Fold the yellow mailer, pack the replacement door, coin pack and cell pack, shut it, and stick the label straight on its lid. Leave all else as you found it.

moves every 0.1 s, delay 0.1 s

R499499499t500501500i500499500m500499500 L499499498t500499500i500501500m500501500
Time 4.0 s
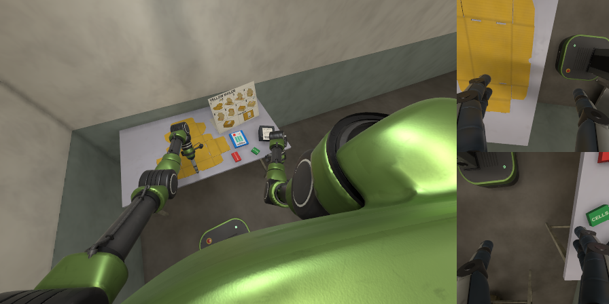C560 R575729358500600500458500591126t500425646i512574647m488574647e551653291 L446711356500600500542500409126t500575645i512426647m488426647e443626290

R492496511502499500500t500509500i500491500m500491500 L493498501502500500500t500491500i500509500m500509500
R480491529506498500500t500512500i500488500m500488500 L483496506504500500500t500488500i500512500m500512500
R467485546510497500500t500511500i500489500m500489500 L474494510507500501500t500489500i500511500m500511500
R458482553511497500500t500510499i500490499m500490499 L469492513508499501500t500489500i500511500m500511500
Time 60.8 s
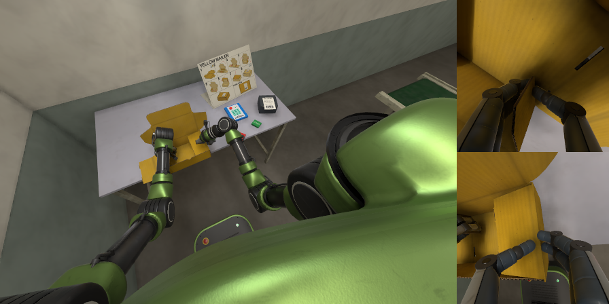C560 R466683372466591526589522539004t500496636i512515644m488519646e536653289 L414701362497593536442528423000t500506641i512492645m488493645e439643270

R502510495493504499500t500494505i500496499m500491497
R502511495493504499500t500483508i500507502m500502500
R502511495493504499500t500483509
R502511494493504499500t500474509i500516503m500509501
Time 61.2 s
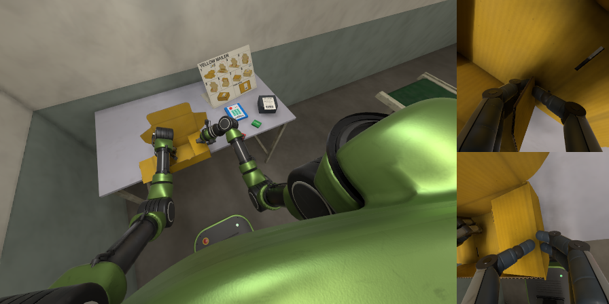C560 R466683372467592522591525534006t500493638i512515645m488519646e536653289 L414701362497593536442528424000t500506641i512492645m488493645e439643270

R502511495493504499500t500475509i500507502m500506501 L500505500
R501512496493504499500t500468507i500509501m500509501
R501511498494504499500i500501500m500501500
R501510498494504498500t500477501i500506500m500506500
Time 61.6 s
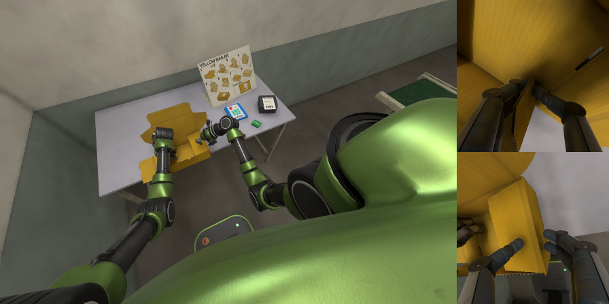C560 R467684372467593518592528528035t500473645i512525647m488526647e536653290 L414701362497593537442528424000t500506641i512492645m488493645e438643271

R502506499495504498500m500504500
R503504498494505498500t500491499i500507500m500507500 L499505499
R503502498494505499500t500494499i500508500m500507500
R503501497493508499500t500500499i500503499m500503499 L499506499
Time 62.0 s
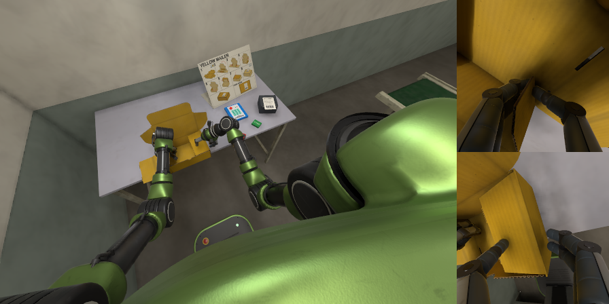C560 R467686371468594513593529522063t500451646i512531647m488531647e537653290 L414701362498593536442528424000t500506641i512492645m488493645e439643270

R503501496491511499500t500512499i500498499m500498499
R503501494488515499500
R504502492486519499500t500517499i500493499m500493499
R505503491484521498500t500513499i500496499m500496499
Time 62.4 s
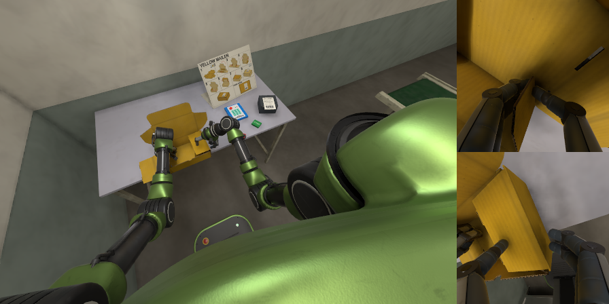C560 R468686370469595507595531509062t500453645i512532646m488533646e537653289 L414701362498593537442529424000t500505641i512492645m488493645e439643270

R505503490483523498500t500510500i500502500m500502500
R504504490481525499500t500500501i500513501m500512501
R503504489479528502500t500497501i500515501m500513501 L499507500
R500506488477530507500m500511500
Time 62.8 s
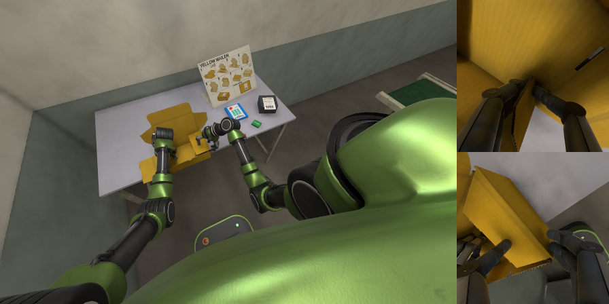C560 R469685367469595498593530480061t500456645i512533646m488536646e538654288 L414701362498593537442529424000t500506641i512492645m488493645e439643270

R498506489477533512500t500502500i500504500m500505500
R496506492482528515500t500504500m500500499
R496506497490520515500t500505500m500498500
R497506500499512515500t500506501 Lt500478486i500521489m500519490
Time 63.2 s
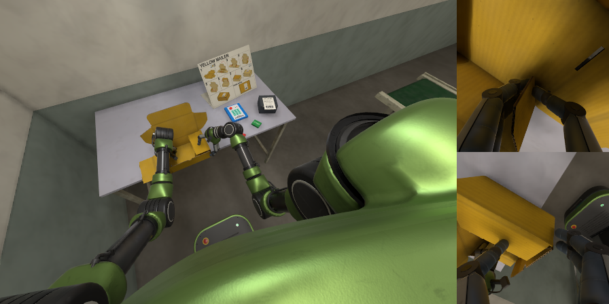C560 R468686363453587487575532442074t500453645i512543647m488544646e541655281 L414701363498593537442529424000t500505641i512492645m488493645e439643271

R499505501505508515500t500504501i500502500m500501500
R501502501508507515500 L500507499
R503499501509506514500t500501500
R503498501507505510500t500499500
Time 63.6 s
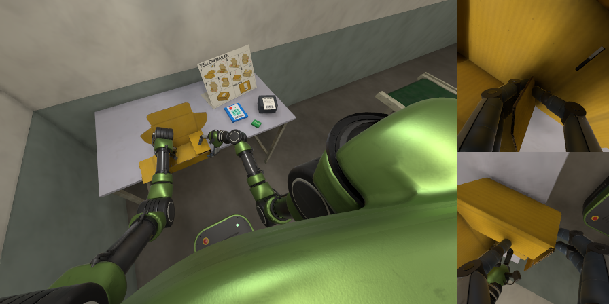C560 R467687363440580495564544437071t500456646i512546646m488544646e544656275 L414701362498593537442529424000t500505641i512492645m488493645e439643270

R502499501504503506500
Ri500497501
Rt500499500i500496501
hold
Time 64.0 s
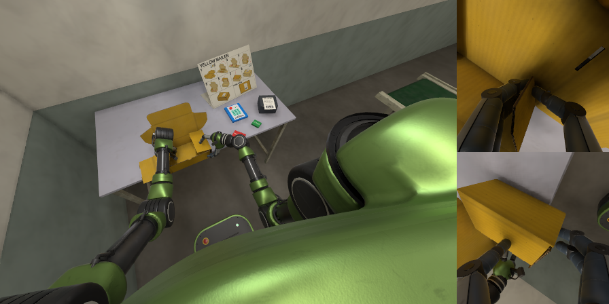C560 R468686364433574502557553437073t500456646i512547646m488544646e545656271 L414701362497593537442529424000t500505641i512492645m488493645e439643270

Ri500495500
R499500500501500500500t500499499
Rt500500499i500498500m500499500
R497501500499497498500t500504500i500497500m500496500
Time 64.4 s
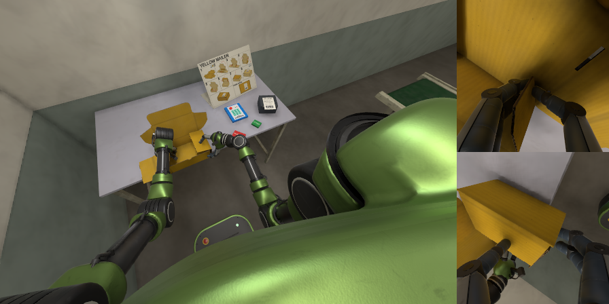C560 R468686364432574502556553437073t500455646i512546647m488544646e545656271 L414701362497593537442529424000t500505641i512492645m488493645e439643270

R495502499497493495500t500506500i500496500m500495500
R493503499494491492500
R493504498491493490500t500506500i500494500m500496500
R494505499489495488500t500506500i500493500m500496500
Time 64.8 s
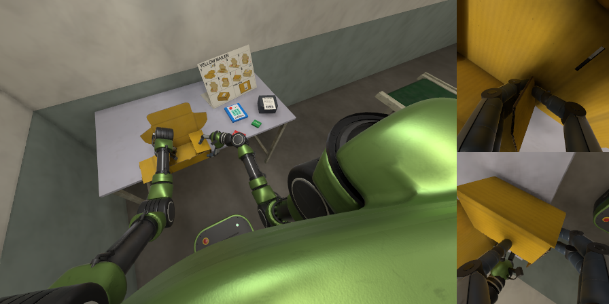C560 R467686363436577495563548439068t500458645i512546646m488540646e543656276 L414701362497593537442529424000t500505641i512492645m488493645e439643270

R495506500487499487500t500507500i500492500m500495500
R496507501485501487500t500507499i500492500m500495500
R498506501486502488500
R499504500490502492500t500504500
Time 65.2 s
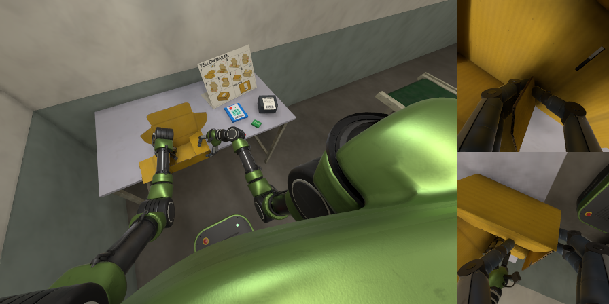C560 R466688363446583484569533435059t500463645i512542647m488536646e541655281 L414701362497593537442529424000t500505641i512492645m488493645e439643270

Rt500502500
hold
hold
hold
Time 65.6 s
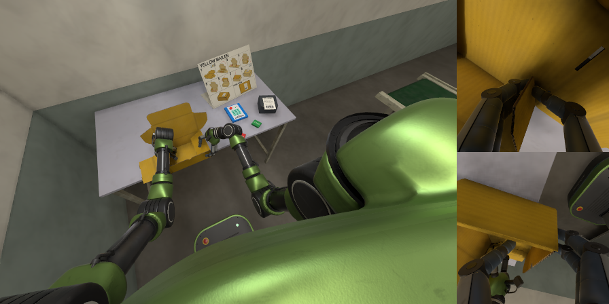C560 R466689363451584478570522432056t500464645i512539647m488534646e539655284 L414701362497593537442529424000t500505641i512492645m488493645e439643270

R504499498500493492500t500501500i500498500m500501500
R508497496501487484500t500499500i500499500m500503500
R509496498506478480500t500495500i500503500m500507500 L500508499
R508497501513473480500i500502500
R505498504519469484500t500497500i500502500 Lt500479487m500520489
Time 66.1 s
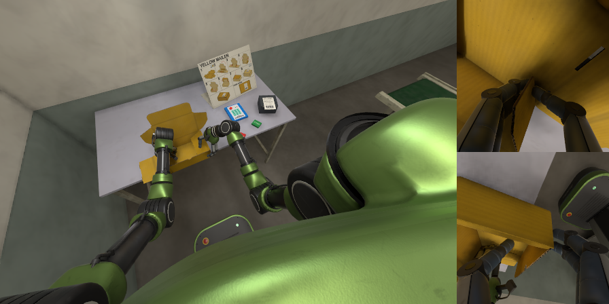C560 R468688362465590475579514440060t500460645i512539647m488536646e537654288 L414701362498593537442529424000t500505641i512492645m488493645e439643270

R503499507523467488500t500501501i500499500m500499500 L500509499
R501500508525466492500t500506500i500496500m500495500
R499501510525465496500t500513499i500492499m500490499
R497502511526465499500t500523496i500484498m500484498 L500510499
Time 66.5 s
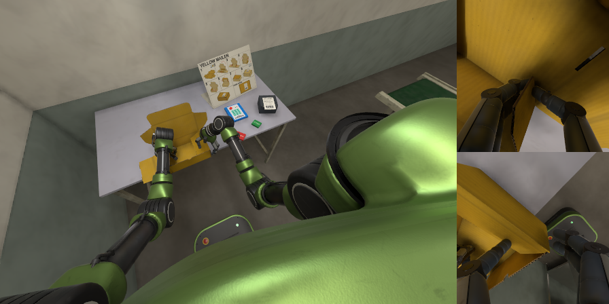C560 R470688364486598489596511475065t500457645i512539647m488539646e534653291 L414701362497593537442529424000t500505641i512492644m488493645e439643270

R496503511526466501500t500526495i500482497m500482497
R496504510528470506500t500516497i500490498m500490498
R496507509529473510500t500495503i500505502m500506502
R495509508527477511500t500489504m500510503
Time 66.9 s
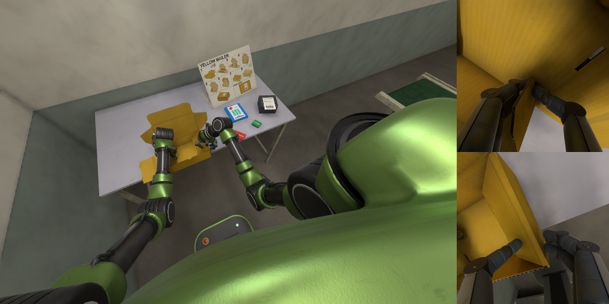C560 R468688368485598513598513516030t500476643i512523644m488523644e535653290 L414701363498593537442529424000t500505641i512491644m488493645e439643270

R493511509523481507500t500490504i500506502m500507503
R492512508515487497500t500495502m500501501
R491514507509493486500t500499500i500497500m500496500
R492514506505497481500t500508498i500495499m500495499
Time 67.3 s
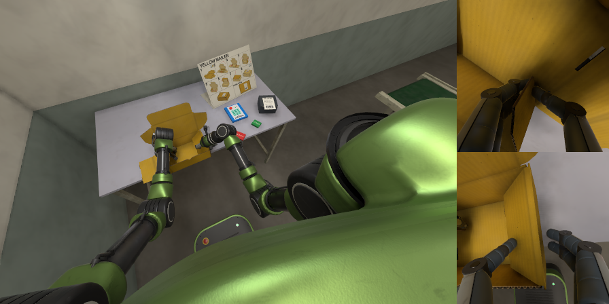C560 R466691371472590533590513542048t500465647i512530647m488531647e538654285 L414701363497593537442529424000t500505641i512491644m488493645e438643270

R495514504504499481500
R498511504504500485500t500509498m500497499
R501509503504501489500t500506499i500497500m500497499
R502508503503501492500t500505499i500497500m500497499
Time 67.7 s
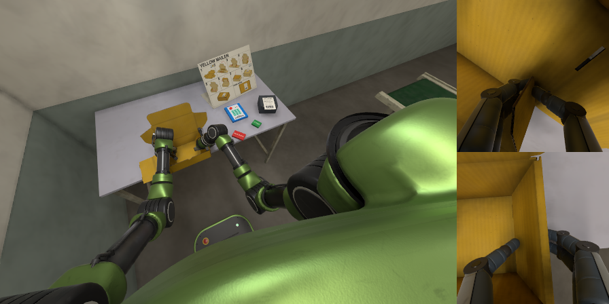C560 R465696373490592538589491545036t500472645i512526646m488526646e533653288 L414701363498593537442529424000t500505641i512491644m488493645e439643270

R503508503503500494500i500497500m500497500
R503508503502500494500t500504500i500497500m500497500
R503507503503500495500
R503507502503500495500t500503500i500498500m500498500
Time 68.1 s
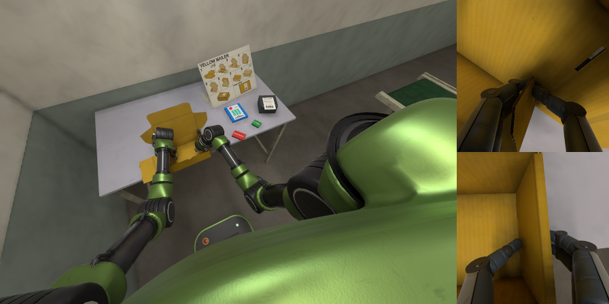C560 R466698374497591541588483544030t500475644i512522646m488523646e532653289 L414701363498593537442529424000t500505641i512491644m488493645e439643270

R504508502503500495500
hold
hold
R505506502500501498500
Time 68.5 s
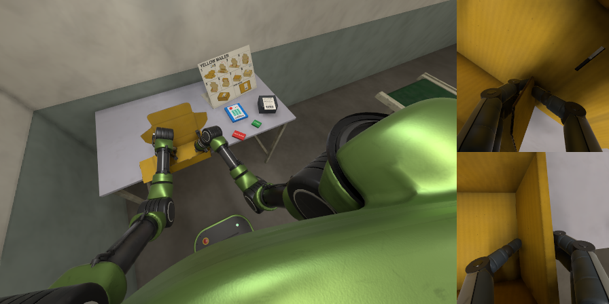C560 R466698374500590544587479544030t500474644i512521646m488522646e532653289 L415701363498593537442529424000t500505641i512491644m488493645e439643271

hold
R504506502
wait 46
R504507502
R505511502499500500500
R505515502498500502500
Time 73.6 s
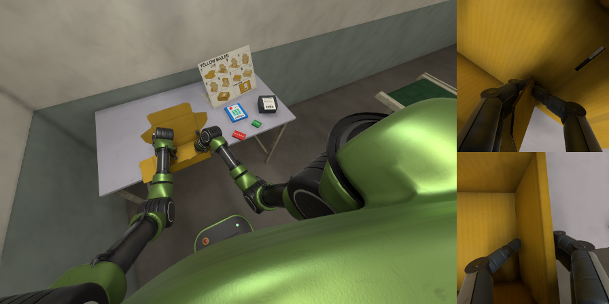C560 R466698374500590544587478544031t500473644i512521646m488522646e532653289 L414701363498593537442529424000t500505641i512491644m488493645e439643271

R505515502
hold
hold
hold
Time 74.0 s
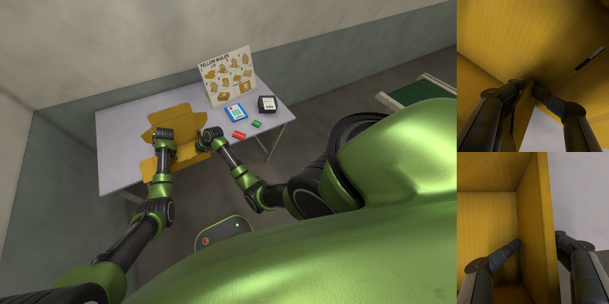C560 R466700375497590542588482544030t500474644i512521646m488522646e532653289 L415701363498593537442529424000t500505641i512491644m488493645e439643271

R506511502499501499500
R507507502496501506500
R507503503492500513500
R508499503489500520500
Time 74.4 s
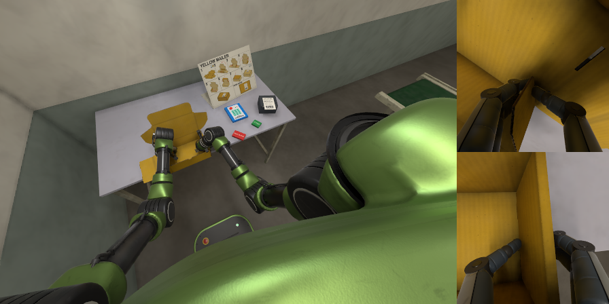C560 R466700375493591540589487544030t500474644i512521646m488522646e533653289 L415701363498593537442529424000t500505641i512491644m488493645e439643271

R507495503487500523500
R506491503487500525500t500507499i500499500m500499500
R504488503488500525500t500509498i500498499m500498499
R503489502491500519500t500510498i500497499m500497499
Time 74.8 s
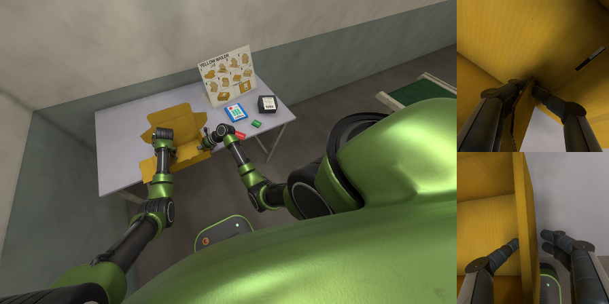C560 R467698374471592527588515545031t500472645i512520646m488521646e536653289 L414701362498593537442529424000t500505641i512491644m488493645e439643270

R502494502496500509500t500510497i500496499m500496499
R500502500502500495500t500510497i500496499m500496499
R498508500508500484500t500511497i500496499m500496499
R498513499512500477500t500512497i500496499m500496499
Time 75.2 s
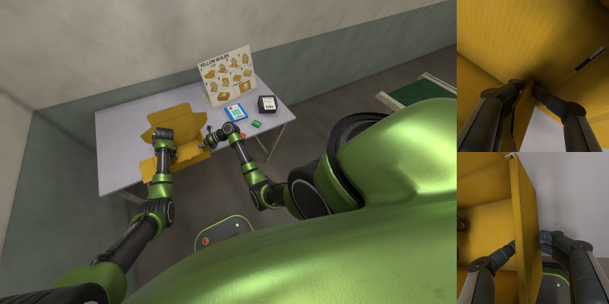C560 R467697374463590524587524544023t500476644i512516645m488517645e537653290 L414701362498593537442529424000t500505641i512491644m488493645e439643270

R499517500513501474500m500496499
R500520500513501474500t500512497i500497499
R501522500512501475500t500513496i500496499
R503520501508500482500t500515496i500495499m500495499
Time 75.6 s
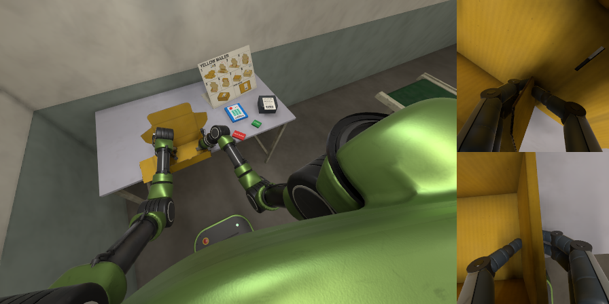C560 R466700375490592539589491545024t500476644i512517645m488516644e534653289 L415701363498593537442529424000t500505641i512491644m488492645e439643271

Ri500493498
R506517502501500494500t500515496i500491497m500493498
Rt500516496i500490496m500492497
hold
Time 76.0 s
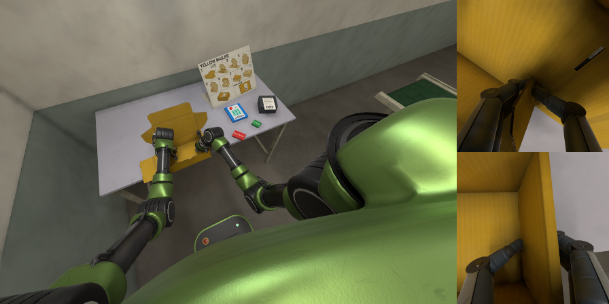C560 R465700375496590543588483544023t500478642i512519645m488518645e533653290 L415701364498593538442529424000t500505641i512491644m488492645e439643272

Rt500516496i500489496m500491497
R507515502498500498500
R507510502495500505500t500515496i500488497m500490497
R508504502491500514500
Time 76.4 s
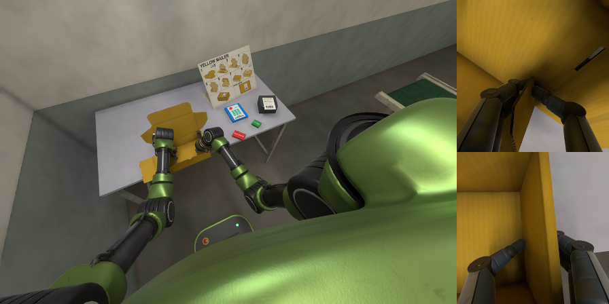C560 R466701375495591541588485544017t500482641i512517644m488516644e533653290 L415701363498593537442529424000t500505641i512491644m488492645e439643271

R508499502488500520500t500515496i500488497m500490497
R507493502487500524500t500516495m500491497
R506488501487500525500t500519493i500489497m500490497
R504484501488500525500t500519492i500489497m500489497
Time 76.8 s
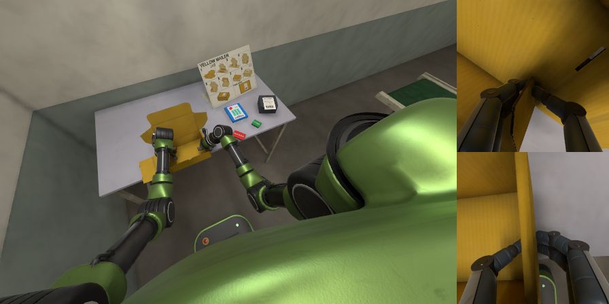C560 R467700374473592529589512544005t500489641i512510643m488511643e536653289 L414701362498593537442529424000t500505641i512491644m488493645e439643270

R502486501492500518500t500515493i500488495m500487495
R501492501496500508500t500517492i500488495m500485494
R499499500503500495500t500519491i500487495m500484494
R498504499509500484500t500521489m500483493
